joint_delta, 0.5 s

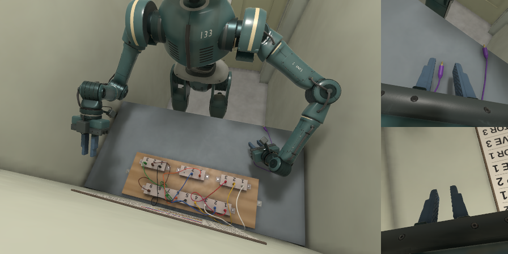R joints 37 23 -11 116 18 -92 19, 577 -254 324, 82 0 -57, 0 100 0, 22. L joints 64 62 -94 80 114 -94 41, 313 345 58, -64 -33 -69, -45 89 -1, 32. Torso joints 452. Base. Camera 672 170 906, -41 -16 -90, -24 97 -6

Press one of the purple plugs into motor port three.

L491487497479500498496500 B500500500
